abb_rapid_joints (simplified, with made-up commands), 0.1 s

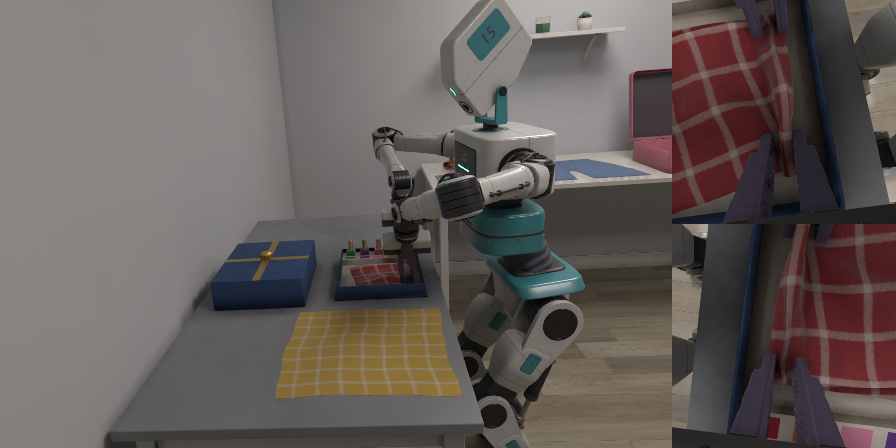R joints 96 35 -110 129 -98 66 12, 318 -80 32, 2 14 -99, 99 -13 0, 18. L joints 96 43 -113 124 -89 49 -20, 336 56 35, -5 -41 -91, -99 13 0, 18. Torso joints 317. Base. Camera 585 1444 648, -4 -95 -29, -99 6 -8
T_ROB_R: MoveAbsJ [96.3,35.1,-110.1,129.1,-98.0,66.2,12.0], v10, fine, tool0;
T_ROB_R: g_MoveTo 17.7;
T_ROB_L: MoveAbsJ [96.0,42.8,-113.4,124.2,-88.8,48.6,-20.2], v10, fine, tool0;
T_ROB_L: g_MoveTo 18.0;
Set_torso [316.6];
Set_base [0.0,0.0,0.0];

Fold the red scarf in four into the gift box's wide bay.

T_ROB_R: MoveAbsJ [96.5,35.0,-109.8,128.9,-97.6,66.4,11.8], v20, fine, tool0;
T_ROB_L: MoveAbsJ [96.2,42.8,-113.2,124.1,-88.5,48.8,-20.3], v20, fine, tool0;
